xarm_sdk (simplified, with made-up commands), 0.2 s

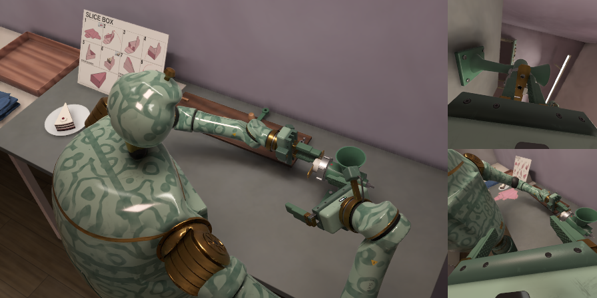R 344 -214 1245, -9 90 -43, 99 11 1, 110. L 553 33 1012, 46 -89 0, -2 -2 100, 23. Base. Camera -89 -749 2119, 28 63 -72, 87 -49 -9
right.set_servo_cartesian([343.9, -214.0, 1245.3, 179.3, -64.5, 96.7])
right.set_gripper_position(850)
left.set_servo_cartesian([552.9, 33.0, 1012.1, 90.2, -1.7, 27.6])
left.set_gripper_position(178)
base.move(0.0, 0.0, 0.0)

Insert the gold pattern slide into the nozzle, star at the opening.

right.set_servo_cartesian([343.6, -214.2, 1245.4, 179.2, -64.5, 96.8])
left.set_servo_cartesian([548.5, 30.7, 1012.6, 90.1, -1.5, 27.1])
left.set_gripper_position(0)
base.move(-0.1, 0.0, 0.0)
